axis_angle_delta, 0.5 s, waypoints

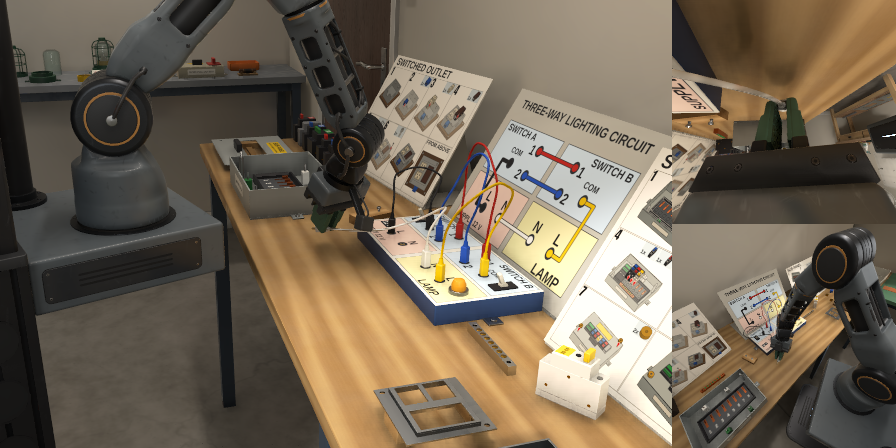R 407 -42 52, -4 48 -88, -100 -7 1, 11. Base. Camera -266 -1045 492, 54 77 -35, 82 -57 1

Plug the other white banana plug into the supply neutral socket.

position: 2.0 -4.1 2.3; rotation: -0.94 -0.15 0.31 31.9; gripper: 0.0
base: 0.0 0.0 0.0
